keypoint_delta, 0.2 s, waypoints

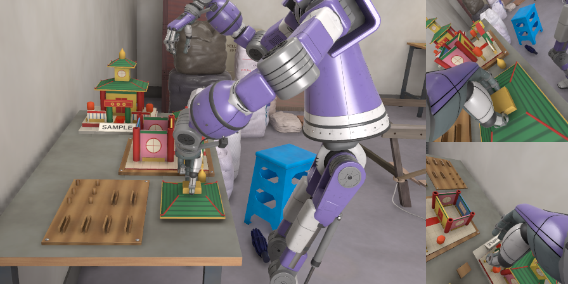R -113 238 1686, 0 100 0, -83 0 -56, 37, tips 15 21 125, 24 73 126, 6 73 125, -10 40 66. L -32 511 1102, 0 100 0, 9 0 -100, 45, tips 15 -17 124, 24 -77 125, 6 -77 125, -10 -40 62. Base. Camera 1346, 2 33 94, 100 -5 0

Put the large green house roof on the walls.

R500500500504500502496500497t500500500i500500500m500500500r500500500 L500490500499500515501500485t500492499i500504499m500504499r500500497
